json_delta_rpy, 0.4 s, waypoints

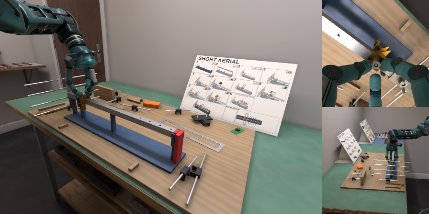R 524 179 131, 0 -1 -100, -17 99 0, 16, tips 0 -15 152, 16 9 154, -13 8 153. Base. Camera 210 -362 315, 78 50 -38, 56 -83 5

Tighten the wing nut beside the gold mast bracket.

{"arm": {"position": {"x": -4.3, "y": 3.1, "z": 0.0}, "rotation": {"roll": 0.6, "pitch": 0.2, "yaw": 27.4}, "grip": 0.12, "thumb": {"thumb_x": 0.0, "thumb_y": -6.5, "thumb_z": 0.8}, "index": {"index_x": -6.0, "index_y": -4.0, "index_z": -5.0}, "middle": {"middle_x": -3.0, "middle_y": 2.0, "middle_z": 0.0}}}
